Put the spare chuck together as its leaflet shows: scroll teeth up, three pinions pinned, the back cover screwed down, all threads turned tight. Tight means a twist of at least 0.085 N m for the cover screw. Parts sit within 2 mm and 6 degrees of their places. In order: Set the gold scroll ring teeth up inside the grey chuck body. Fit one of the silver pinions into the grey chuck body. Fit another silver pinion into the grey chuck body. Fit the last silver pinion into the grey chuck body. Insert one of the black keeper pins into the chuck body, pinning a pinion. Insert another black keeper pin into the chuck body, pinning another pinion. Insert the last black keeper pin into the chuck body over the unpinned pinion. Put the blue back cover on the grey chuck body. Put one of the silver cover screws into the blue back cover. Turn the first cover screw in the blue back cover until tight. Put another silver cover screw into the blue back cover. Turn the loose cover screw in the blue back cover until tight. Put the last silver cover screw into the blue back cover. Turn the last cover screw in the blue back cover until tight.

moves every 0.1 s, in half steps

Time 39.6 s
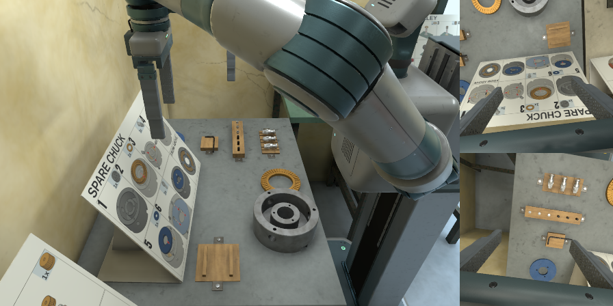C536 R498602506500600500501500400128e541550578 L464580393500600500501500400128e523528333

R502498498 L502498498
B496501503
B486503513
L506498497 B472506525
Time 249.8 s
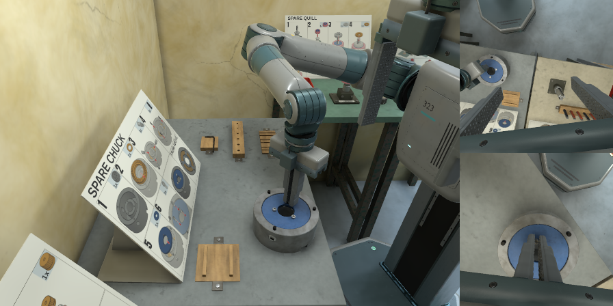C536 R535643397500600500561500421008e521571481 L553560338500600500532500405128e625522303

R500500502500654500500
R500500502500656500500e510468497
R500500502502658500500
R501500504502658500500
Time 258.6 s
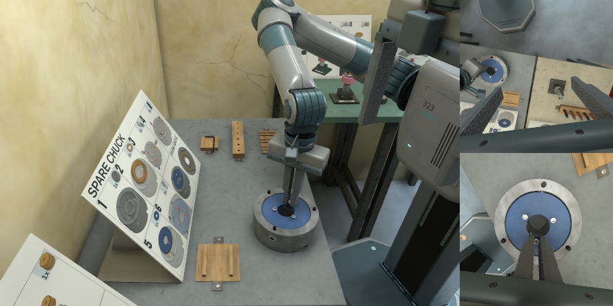C536 R535644397500600499420500560009e528551478 L553560338500600500532500405128e625522303

R500500502500640500500e524456482
R500500502500642500500
R503500504500642500500
R503500504500642500500
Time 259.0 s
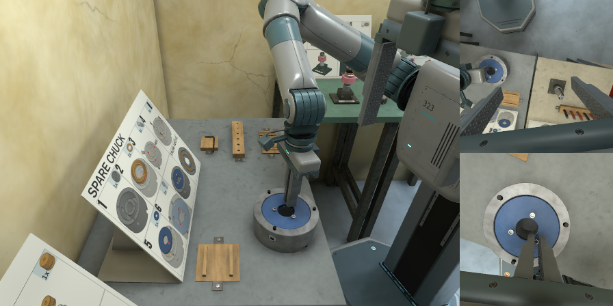C536 R535644397500600499485500599008e532543476 L553560338500600500532500405128e625522303

R502500502500642500500e532452473
R502500502500642500500
R502500502500642500500
R502500502500634500500
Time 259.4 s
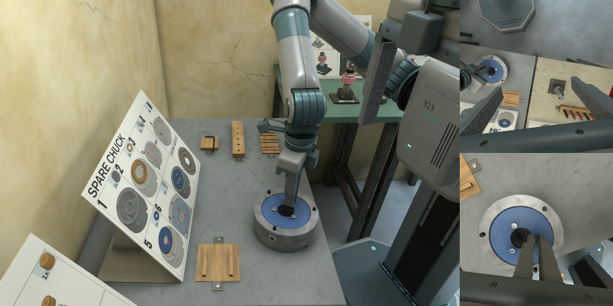C536 R535644397500600500559501581009e538535472 L553560338500600500532500405128e625522303

R500500502500598500500
R500500502500556500510
hold
hold
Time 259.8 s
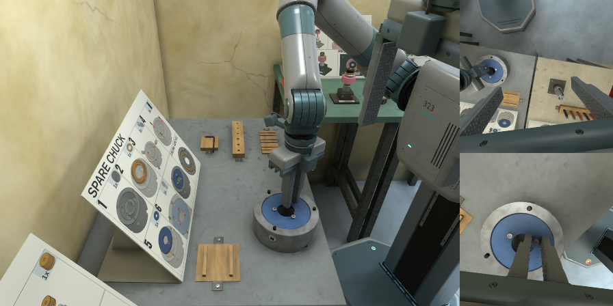C536 R535644397500600500583500557018e542531469 L553560338500600500532500405128e625522303

hold
hold
hold
R502478502
R506456501500498500519
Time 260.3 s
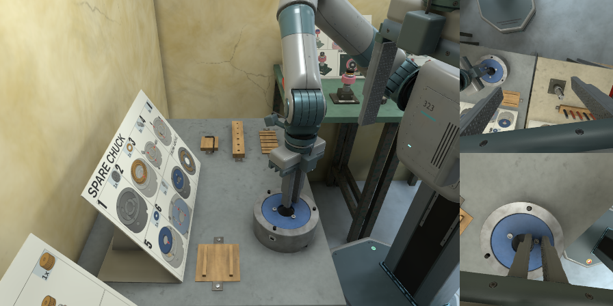C536 R535644397500600500583500556018e542531469 L553560338500600500532500405128e625522303

R522420501500492500500
R545396502500486500540
R571388502500478500530
R587396502500472500521
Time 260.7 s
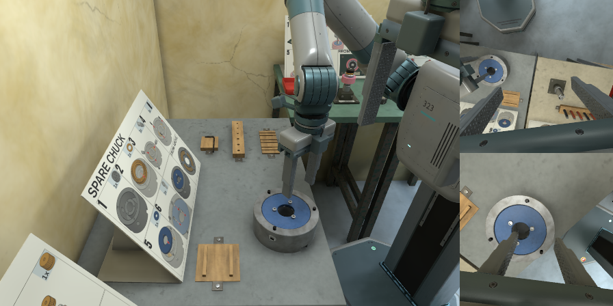C536 R540629397499600500579501561068e547524473 L553560338500600500532500405128e625522303

R583418502500472500500
R567440502500478498500
R541464502500486498500
hold
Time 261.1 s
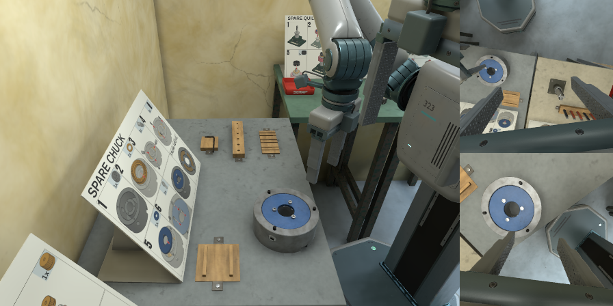C536 R552618397500600500570501571080e552519476 L553560338500600500532500405128e625522303

hold
hold
hold
hold
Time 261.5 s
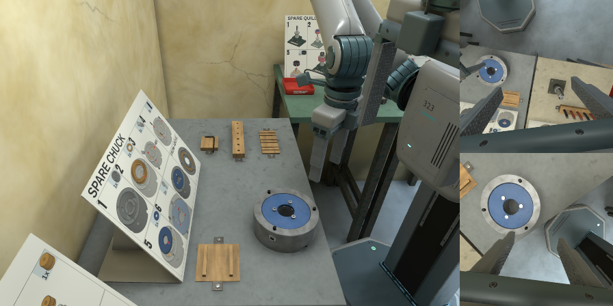C536 R552618397500600500569500572080e552518476 L553560338500600500532500405128e625522303

hold
hold
hold
hold
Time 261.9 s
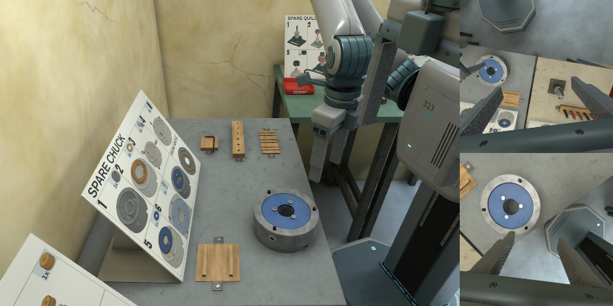C536 R552618397500600500569500572080e552519476 L553560338500600500532500405128e625522303

hold
hold
hold
hold
hold
hold
R502498502
done
